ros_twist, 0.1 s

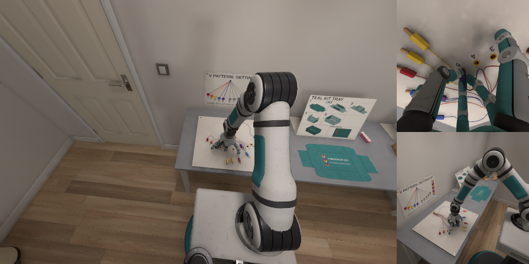R 527 55 849, 5 -4 -100, 99 -11 6, 8, tips 0 -11 146, 89 -29 145, 8 9 146, -8 11 146, -89 -29 145. Base. Camera 15 195 1704, 58 6 -81, 10 -100 0

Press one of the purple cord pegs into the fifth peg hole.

twist: {linear: {x: 0.003, y: 0.001, z: -0.026}, angular: {x: 0.00, y: 0.00, z: 0.00}}
gripper: {position: 0.007}
thumb: {thumb_x: 0.000, thumb_y: 0.000, thumb_z: 0.000}
index: {index_x: 0.000, index_y: 0.000, index_z: 0.000}
middle: {middle_x: 0.000, middle_y: 0.000, middle_z: 0.000}
ring: {ring_x: 0.000, ring_y: 0.000, ring_z: 0.000}
little: {little_x: 0.000, little_y: 0.000, little_z: 0.000}
cmd_vel: {linear: {x: 0.000, y: 0.000}, angular: {z: 0.00}}
